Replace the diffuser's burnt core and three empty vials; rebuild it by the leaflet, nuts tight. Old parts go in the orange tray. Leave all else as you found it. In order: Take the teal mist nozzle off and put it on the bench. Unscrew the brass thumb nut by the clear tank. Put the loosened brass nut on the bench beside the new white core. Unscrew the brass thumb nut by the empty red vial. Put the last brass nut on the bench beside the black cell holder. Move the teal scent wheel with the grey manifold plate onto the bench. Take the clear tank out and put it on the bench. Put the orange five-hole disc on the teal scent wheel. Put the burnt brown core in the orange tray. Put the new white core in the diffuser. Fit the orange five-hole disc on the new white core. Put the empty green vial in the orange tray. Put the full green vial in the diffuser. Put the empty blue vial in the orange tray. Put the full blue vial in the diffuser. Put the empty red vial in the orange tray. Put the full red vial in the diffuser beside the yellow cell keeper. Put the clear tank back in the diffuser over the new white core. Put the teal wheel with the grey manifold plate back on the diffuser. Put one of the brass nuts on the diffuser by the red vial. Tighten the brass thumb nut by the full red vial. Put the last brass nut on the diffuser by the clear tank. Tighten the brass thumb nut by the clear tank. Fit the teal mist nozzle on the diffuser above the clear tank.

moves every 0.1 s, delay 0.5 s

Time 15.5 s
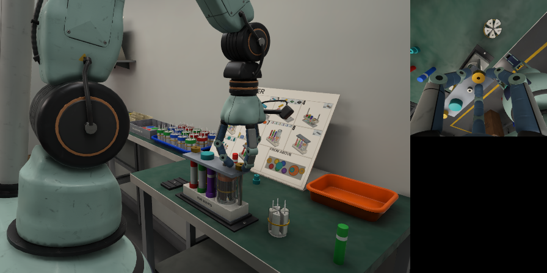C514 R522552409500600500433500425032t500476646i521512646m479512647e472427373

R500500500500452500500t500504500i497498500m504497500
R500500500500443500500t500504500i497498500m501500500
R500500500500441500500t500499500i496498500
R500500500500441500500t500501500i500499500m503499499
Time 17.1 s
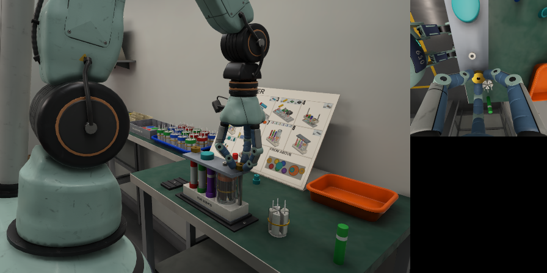C514 R522552409500600500594500533020t500482646i515510646m484508646e472428374

R500499500500440499500i489491493
R500499499499440499500
R500499499499440500500
R500499500500441500500
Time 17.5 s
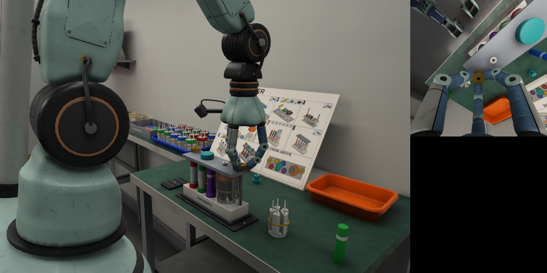C514 R522552409500600500534500594020t500482646i515510646m484508647e472428374

R500499500500441500500
R500499500500440499500
R500499500500440499500
R500499500500441500500
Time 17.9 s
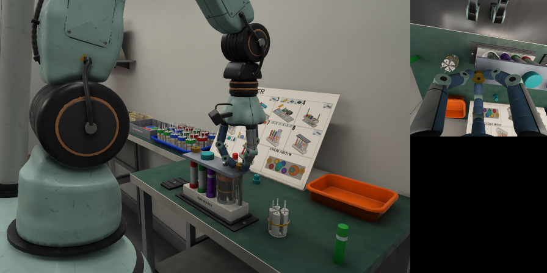C514 R522552409500600500447500585020t500482646i515510646m484508647e472428374

R500499500500445500500
R500499500500465500500
hold
hold
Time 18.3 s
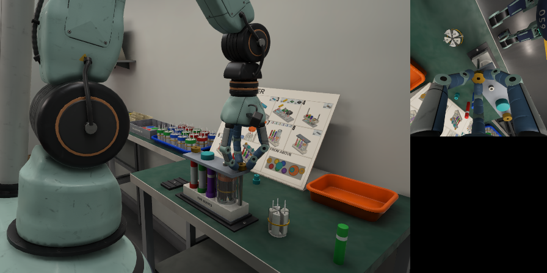C514 R522552409500600500401500512020t500482646i515510646m484508647e472427373

hold
Ri489490494m513492493
hold
R499499499
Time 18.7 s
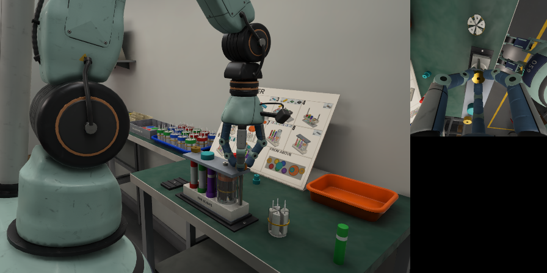C514 R522552409500600500408500460020t500482646i515509646m484508647e472428374

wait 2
R500499500
hold
Rt500509496i491493495m509493495
R500499500500502500500t500503499i497498499m503498499
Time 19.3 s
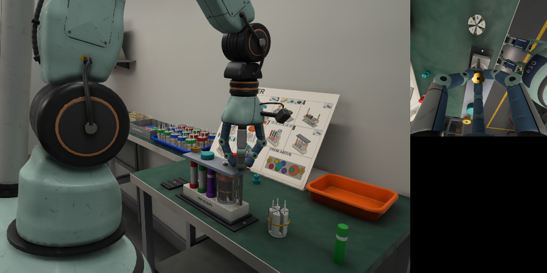C514 R522552409500600500408500461020t500482646i516509646m484508647e472427373

R500499500500509500500t500499500i501501500m499501500
R500499500500527500500t500497500i503502500m497502500
R500499500500545500500t500495500i504502500m496502500
R500500500500554500500t500495500i504503500m495503500
R500500500500556500500t500497500i503502500
R500500500500555501500m498501500
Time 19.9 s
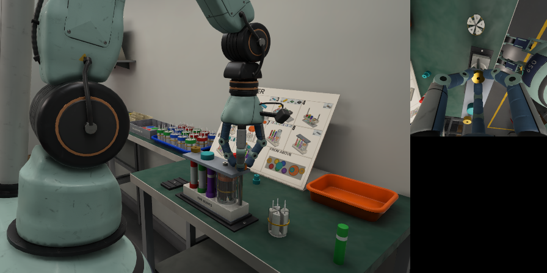C514 R522552409500600500406500466022t500480647i517509647m484509647e472427373

R500500500500555501500
R500500500500555500500
R500500500500556500500
R500500500500555500500
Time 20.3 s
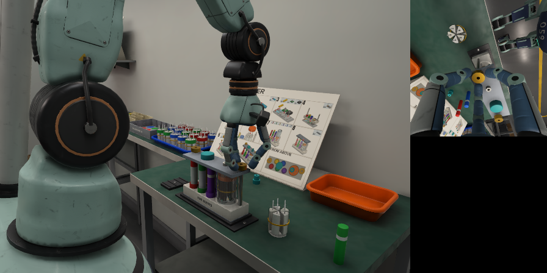C514 R522552409500600500408500539033t500475647i521512647m479512647e471427373

R500500500500555501500
R500500500501556501500
R500500500500556500500
R500500500500555500500
